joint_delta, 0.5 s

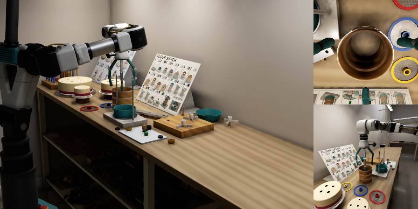R joints 112 31 -98 100 102 -88 26, 626 -84 137, 0 0 -100, 75 66 0, 124, tips 0 -69 199, 60 34 200, -59 34 199. Torso joints 249. Base. Camera -1084 -1694 674, 75 60 -26, 63 -78 0

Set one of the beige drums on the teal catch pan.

R475503490510474520506501t500500500i499500500m501500500
